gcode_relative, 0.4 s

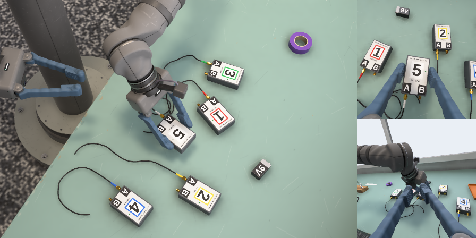R 445 -143 213, 77 64 -9, 64 -77 0, 16. L 622 -26 67, 49 6 -87, 12 -99 0, 53. Camera 952 -343 1081, -31 31 -90, 69 72 1

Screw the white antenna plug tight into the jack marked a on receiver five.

T1 G91 G1 X-0.5 Y0.0 Z-0.3
T2 G91 G1 X8.8 Y0.9 Z-30.4 A0.0 B0.0 C0.0 S43.7
